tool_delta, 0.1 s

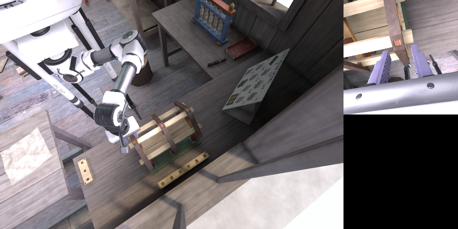R -211 630 197, 0 100 -1, -85 -1 -53, 37. Base. Camera 956, -6 90 43, 100 6 0

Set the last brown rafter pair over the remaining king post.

R457508475500500500533
